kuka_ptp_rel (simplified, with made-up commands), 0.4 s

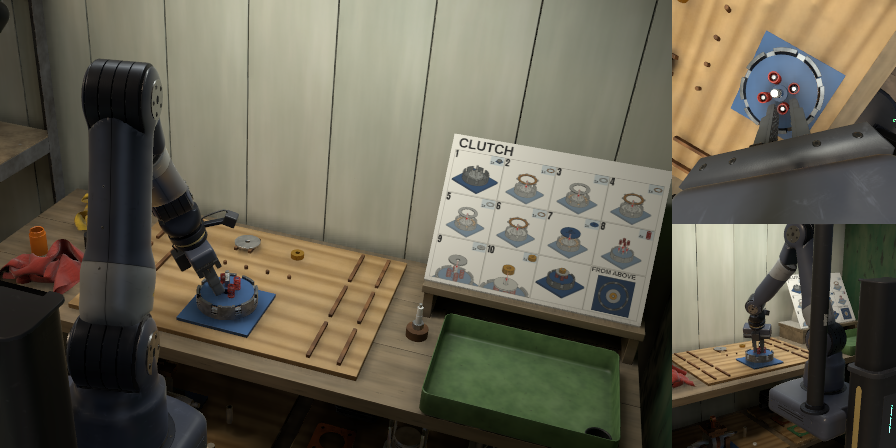R joints -13 24 113 -33 36 84, 440 16 76, 27 -26 -93, -71 -70 0, 19. Torso joints 448. Base. Camera -720 -532 938, 84 23 -49, 29 -95 6

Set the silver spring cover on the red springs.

PTP_REL {A1 0.30, A2 -4.93, A3 -4.75, A4 5.83, A5 7.96, A6 -8.71}
